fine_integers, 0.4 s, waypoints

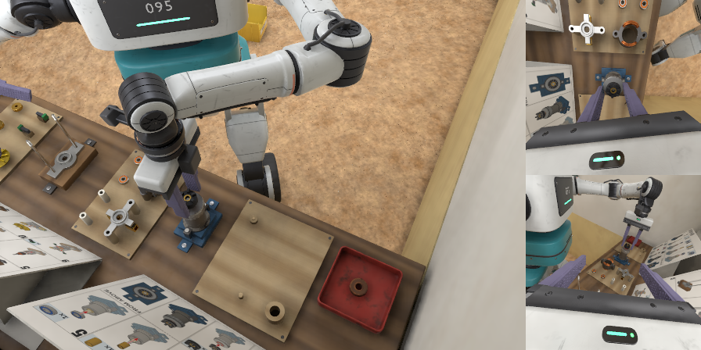R 304 -285 223, 20 91 -36, 98 -17 11, 128. L 451 1 116, 0 0 -100, -91 42 0, 45. Camera 842 119 788, -53 3 -85, 14 99 -6
30411,-28458,22338,-15974,-14514,-12093,12800,45053,58,11563,16831,-26488,-24,4470

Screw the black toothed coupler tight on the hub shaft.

30412,-28467,22345,-15975,-14517,-12095,12800,45049,3,11564,26548,-16734,-3,4470
